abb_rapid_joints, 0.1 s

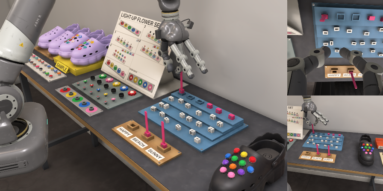R joints -27 31 -7 83 -22 79 67, 626 219 162, 1 -5 -100, 37 -93 5, 17, tips 0 -21 175, 30 124 157, 0 19 178, -30 125 157. Torso joints 692. Base. Camera 277 -920 666, 18 87 -45, 97 -23 -7
MoveAbsJ [-27.2,31.2,-6.6,82.9,-22.0,78.7,67.1], vmax, fine, tool0;
g_MoveTo 17.3;
Set_thumb [0.0,-21.3,175.4];
Set_index [30.3,124.5,157.0];
Set_middle [0.0,19.3,177.7];
Set_ring [-30.3,124.9,156.7];
Set_torso [692.5];
Set_base [0.0,0.0,0.0];

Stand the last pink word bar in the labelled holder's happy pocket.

MoveAbsJ [-28.3,37.1,-6.4,73.0,-23.0,83.1,66.9], vmax, fine, tool0;
g_MoveTo 17.0;
Set_thumb [0.0,-20.8,175.4];
Set_index [30.3,124.0,157.6];
Set_middle [0.0,19.4,177.7];
Set_ring [-30.3,124.1,157.2];
